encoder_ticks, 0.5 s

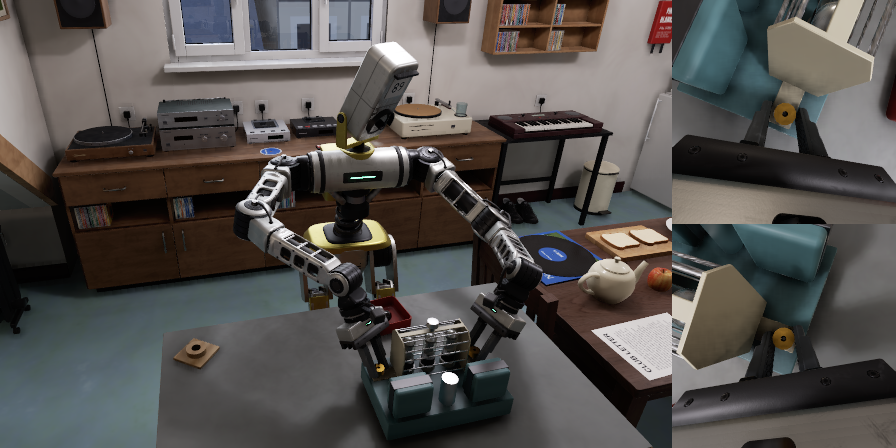R joints 91 26 -101 69 -91 50 11, 635 -98 75, 42 28 -87, 56 -83 0, 25. L joints 71 20 -52 47 -99 82 -58, 626 138 74, 12 -48 -87, -97 -24 0, 32. Torso joints 411. Base. Camera 1403 -371 856, -86 20 -47, 21 98 1
3082,2342,895,2835,1012,2621,2178,25,2856,2280,1453,2584,920,2985,1391,32,411,0,0,2048

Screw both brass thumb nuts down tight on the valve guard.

3010,2273,1037,2564,1249,2798,1464,33,2755,2343,1484,2870,681,2913,1980,32,411,0,0,2048
